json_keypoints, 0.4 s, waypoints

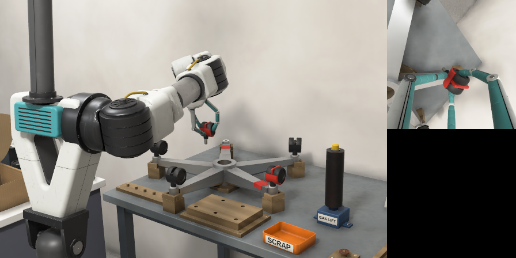R 841 78 151, 50 4 -87, 86 7 50, 32, tips 0 -17 198, 22 12 200, -22 13 200. Base. Camera -840 -948 727, 81 52 -28, 53 -85 -4
{"arm": {"points": [781.3, 73.7, 254.6, 818.5, 76.4, 137.5, 863.7, 80.1, 163.7], "thumb": [0.0, -16.6, 197.6], "index": [22.5, 12.5, 199.5], "middle": [-22.0, 12.8, 199.5]}, "base": [0.0, 0.0, 0.000]}

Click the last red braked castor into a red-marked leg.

{"arm": {"points": [781.9, 73.9, 255.4, 824.7, 76.9, 141.7, 857.5, 79.5, 160.4], "thumb": [0.0, -5.1, 194.3], "index": [-11.5, 1.5, 187.5], "middle": [11.2, 1.8, 187.5]}, "base": [35.6, -5.0, 0.002]}
